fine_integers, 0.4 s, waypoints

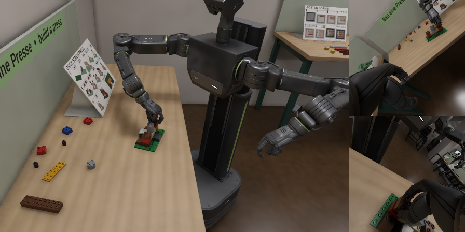R 375 -71 73, -1 0 -100, -53 85 0, 25, tips 13 20 104, 19 57 105, 6 58 105, -9 35 47, -18 35 43. L 310 440 202, 0 0 -100, -82 58 0, 40, tips 13 -13 104, 20 -65 105, 5 -65 105, -8 -34 55, -18 -33 50. Base. Camera 984 639 737, -60 -57 -56, -73 68 8
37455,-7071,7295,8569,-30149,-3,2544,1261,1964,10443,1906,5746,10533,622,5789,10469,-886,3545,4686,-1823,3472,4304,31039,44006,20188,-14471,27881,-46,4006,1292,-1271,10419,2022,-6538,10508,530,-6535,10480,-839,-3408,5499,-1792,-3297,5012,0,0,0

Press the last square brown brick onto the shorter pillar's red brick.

37405,-7097,6601,8471,-30151,-9,1077,1724,5467,8938,1723,3912,9906,467,4282,9812,-856,3523,4683,-1787,3471,4311,31036,44005,20191,-14464,27871,-42,3984,1307,-1276,10421,2025,-6542,10506,526,-6553,10478,-841,-3410,5513,-1746,-3297,4931,1,1,2
